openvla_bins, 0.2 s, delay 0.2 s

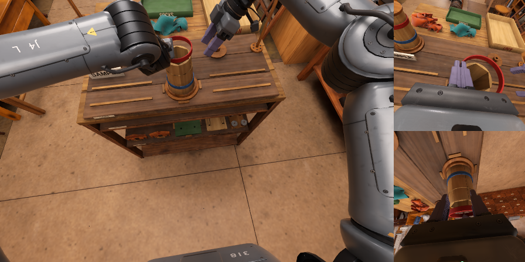R 36 -298 528, -52 37 76, 14 92 -36, 50. L -124 -285 507, -11 -56 82, 99 -13 5, 3. Base. Camera 1454, 0 -36 -93

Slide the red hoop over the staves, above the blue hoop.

119 129 127 128 128 128 135 128 128 128 128 128 128 0 128 128 128
